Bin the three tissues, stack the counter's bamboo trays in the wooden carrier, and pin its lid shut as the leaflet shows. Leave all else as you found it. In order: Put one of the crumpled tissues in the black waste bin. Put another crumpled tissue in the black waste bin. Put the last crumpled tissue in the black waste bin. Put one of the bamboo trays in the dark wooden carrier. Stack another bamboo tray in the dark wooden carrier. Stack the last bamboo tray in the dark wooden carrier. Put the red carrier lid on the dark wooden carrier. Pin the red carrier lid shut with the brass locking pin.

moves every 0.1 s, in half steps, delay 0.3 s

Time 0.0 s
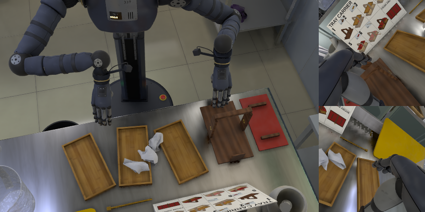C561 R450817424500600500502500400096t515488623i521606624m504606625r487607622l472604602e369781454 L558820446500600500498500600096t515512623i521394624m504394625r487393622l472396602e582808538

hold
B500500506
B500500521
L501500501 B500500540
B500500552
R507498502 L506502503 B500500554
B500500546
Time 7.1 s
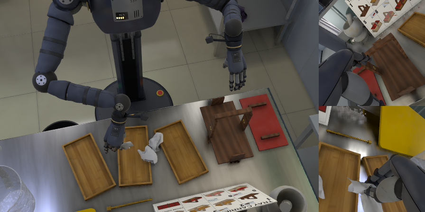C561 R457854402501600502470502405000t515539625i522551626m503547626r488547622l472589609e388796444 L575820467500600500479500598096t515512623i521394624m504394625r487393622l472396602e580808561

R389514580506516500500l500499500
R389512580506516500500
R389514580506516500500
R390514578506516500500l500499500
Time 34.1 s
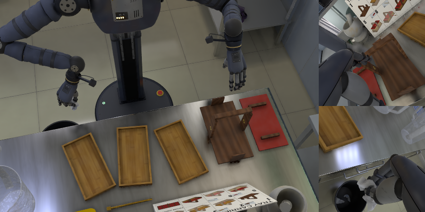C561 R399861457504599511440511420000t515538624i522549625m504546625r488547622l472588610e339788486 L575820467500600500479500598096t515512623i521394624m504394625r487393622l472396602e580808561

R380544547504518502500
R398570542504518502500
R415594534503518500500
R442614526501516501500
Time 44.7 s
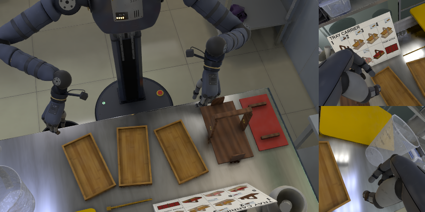C561 R400833410497600492463492408009t515530625i515564625m506544574r490540566l479539559e340781478 L533794420463592490479502598009t515470624i515436625m506456574r490460566l479461559e585795503

L406448418490502504500e453430419
L413448425490502501500e455422430
L420448433489500497500e453422440
L431448439487498495500e453418448
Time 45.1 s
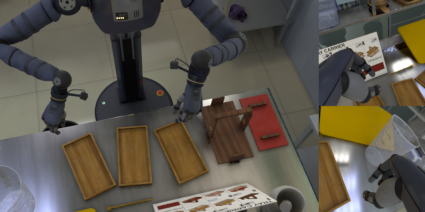C561 R400833410497600492463492408009t515530625i515564625m506544574r490540566l479539559e340781478 L513784399454588487481504598009t515470624i515436625m506456574r490460566l479461559e576784483

L439450445487496495500e454422458
Re500500500 L450450454486496494500e458428468
Re500500500 L459454461486496494500e463436477
L470458467488496492500e465444483
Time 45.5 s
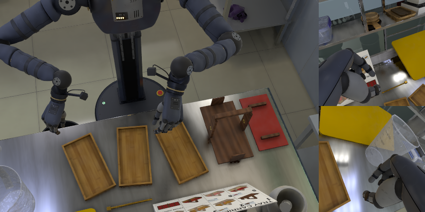C561 R400833410497600492463492408009t515530625i515564625m506544574r490540566l479539559e340782478 L495773384456588481482512598010t515470624i515436625m506456574r490460566l479461559e566767469

L479464474489496494500e475454490
L484474482492496497500e479464492
L491482490494498497500e489478497
L496492496e493492498
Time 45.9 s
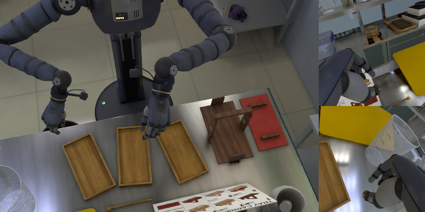C561 R400833410497600492463492408009t515530625i515564625m506544574r490540566l479539559e340782478 L486763374461588472480521596009t515470624i515436625m506456574r490460566l479461559e557752464

L500496497e496496498
hold
hold
hold
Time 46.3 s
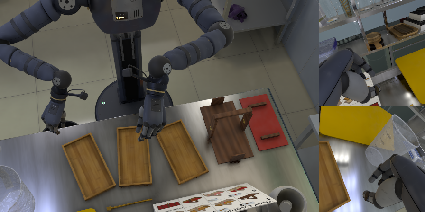C561 R400833410497600492463492408009t515530625i515564625m506544574r490540566l479539559e340781478 L484759371464588468479526594009t515470624i515436625m506456574r490460566l479461559e554747463

L501500501
R504500499500498500500
R512500492500496497500
R519500485503494494500e508502488
R528498480505492493500e511498479
R537494475505490490500e514496474
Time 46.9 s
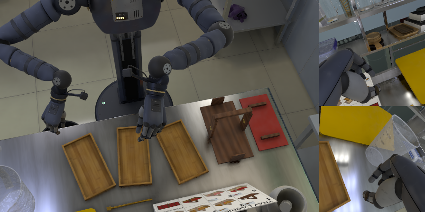C561 R400833410497600492463492407009t515530625i515564625m506544574r490540566l479539559e340782478 L484759371464588468479526594009t515470624i515436625m506456574r490460566l479461559e554747463

R545492470505488487500e516496470
R553486466503484486500e521494464
R558478460503482486500e522490461
R563472456504480483500e523480457
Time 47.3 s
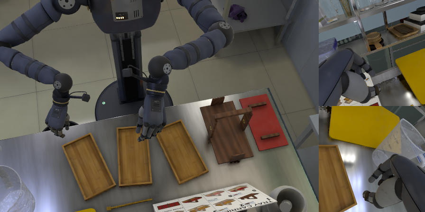C561 R406832406502600495468496405009t515530625i515564625m506544574r490540566l479539559e343782474 L484759371464588468479526594009t515470624i515436625m506456574r490460566l479461559e554747463

R569464454504480483500e528478453
R570452452499478484500e528470453
R573442452496478484500e530464453
R572432451496478484500e533458453
